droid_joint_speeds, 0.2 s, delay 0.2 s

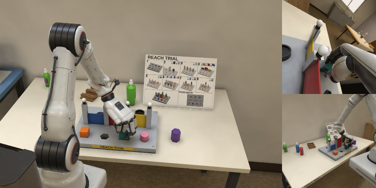R joints -8 26 119 -58 73 123, 489 -68 826, -2 -1 -100, -32 -95 2, 23, tips 21 42 176, 34 87 177, 8 86 178, -14 61 79, -31 60 72. Torso joints 505. Base. Camera -462 -430 1736, 80 24 -56, 30 -95 2

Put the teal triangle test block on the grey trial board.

[0.01, 0.02, 0.00, -0.01, -0.02, 0.01, 0.94, 0.008, 0.048, -0.020, -0.006, -0.030, -0.012, -0.002, -0.024, -0.010, 0.000, 0.000, 0.000, 0.000, 0.000, 0.000, 0.000, 0.000, 0.000, 0.00]
